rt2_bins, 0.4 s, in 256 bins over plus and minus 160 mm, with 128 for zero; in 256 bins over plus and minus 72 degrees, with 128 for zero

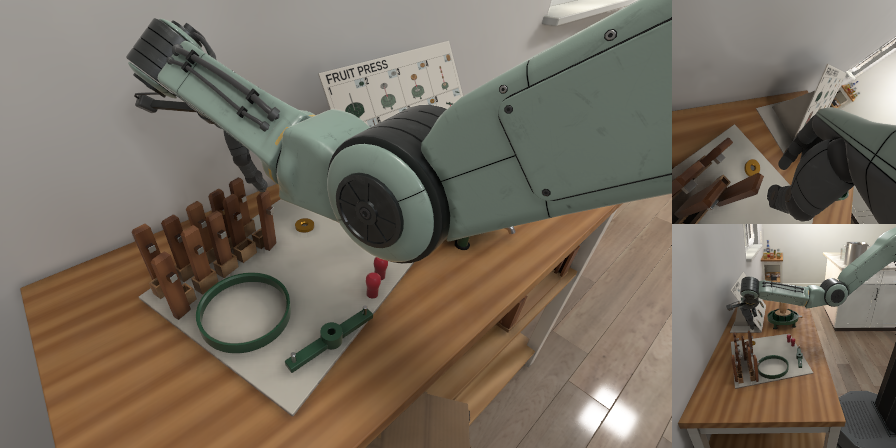R 754 -47 174, -14 -10 -99, 36 -93 5, 13, tips 20 33 148, 21 77 149, 8 53 89, -13 48 79. Base. Camera 231 245 518, 60 -51 -61, -66 -75 -1

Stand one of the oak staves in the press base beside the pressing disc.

0 133 137 123 127 129 127 216 128 123 129 128 135 129 128 128 130 128 128 130 128 128 128
